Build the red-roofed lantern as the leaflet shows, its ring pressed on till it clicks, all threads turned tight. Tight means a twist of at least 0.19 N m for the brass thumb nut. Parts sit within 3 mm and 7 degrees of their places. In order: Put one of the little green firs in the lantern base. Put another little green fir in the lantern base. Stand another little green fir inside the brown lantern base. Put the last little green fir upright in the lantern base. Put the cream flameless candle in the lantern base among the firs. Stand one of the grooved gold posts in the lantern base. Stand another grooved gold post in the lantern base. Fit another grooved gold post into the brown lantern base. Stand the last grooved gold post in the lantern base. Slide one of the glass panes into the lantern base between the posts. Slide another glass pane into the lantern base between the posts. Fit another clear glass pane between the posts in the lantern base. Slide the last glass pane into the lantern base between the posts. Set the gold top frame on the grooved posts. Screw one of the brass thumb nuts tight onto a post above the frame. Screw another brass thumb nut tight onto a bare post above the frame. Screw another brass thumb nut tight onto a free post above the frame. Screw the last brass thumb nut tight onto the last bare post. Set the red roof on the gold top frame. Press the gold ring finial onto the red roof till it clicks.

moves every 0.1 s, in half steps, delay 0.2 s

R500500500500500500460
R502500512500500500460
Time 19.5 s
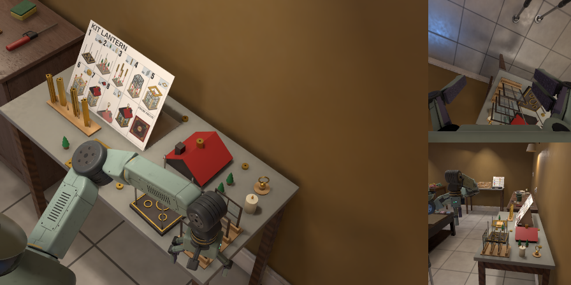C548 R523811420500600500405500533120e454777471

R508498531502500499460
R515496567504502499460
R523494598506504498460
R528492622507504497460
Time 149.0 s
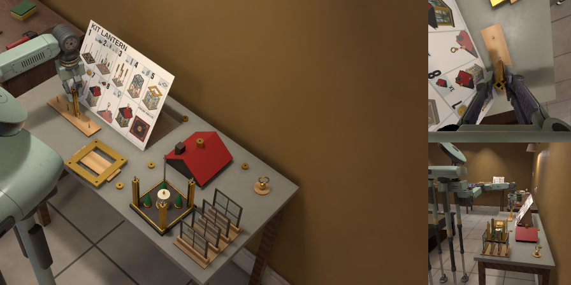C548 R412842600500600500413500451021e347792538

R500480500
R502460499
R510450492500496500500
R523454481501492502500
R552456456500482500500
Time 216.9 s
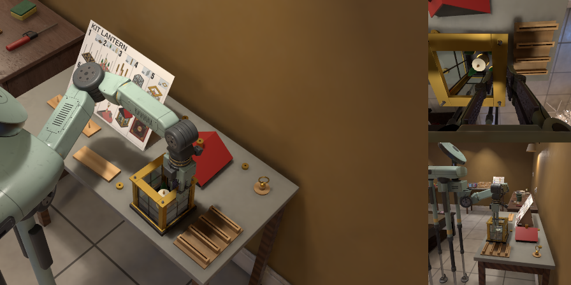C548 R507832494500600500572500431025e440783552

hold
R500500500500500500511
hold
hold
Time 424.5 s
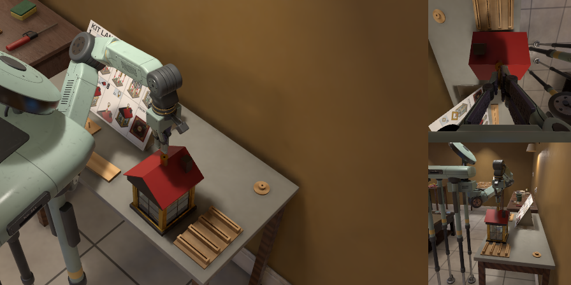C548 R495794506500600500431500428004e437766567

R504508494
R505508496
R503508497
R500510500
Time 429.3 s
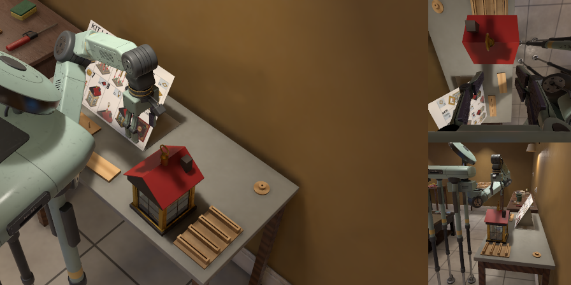C548 R477784512501600500431501428068e425767569

R455500515e435498487
R479502508e467498491
hold
hold
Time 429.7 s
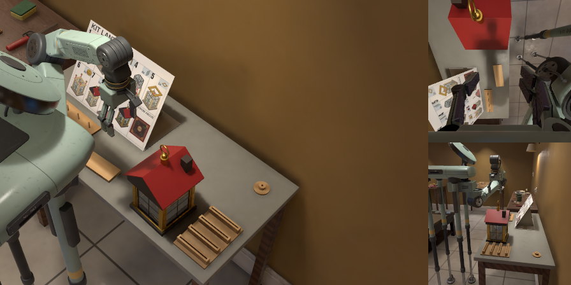C548 R464784516501600500431500428080e405768568

R500500500
hold
hold
hold
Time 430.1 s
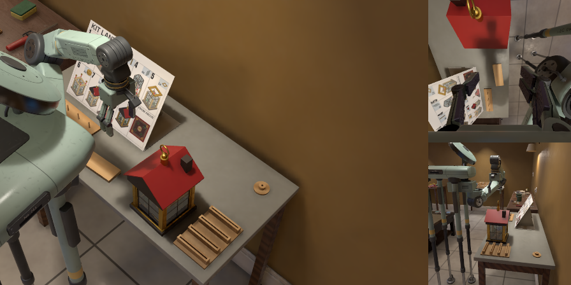C548 R463784517500600500431500428080e404768568

hold
hold
hold
hold
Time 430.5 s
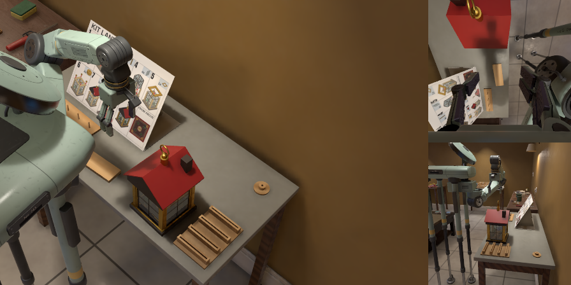C548 R463784517500600500431500428080e404768568

hold
hold
hold
hold
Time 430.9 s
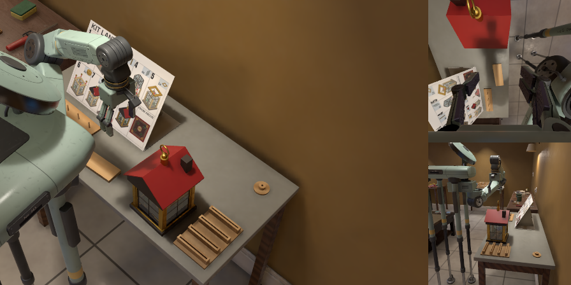C548 R463784517500600500431500428080e404768568

done
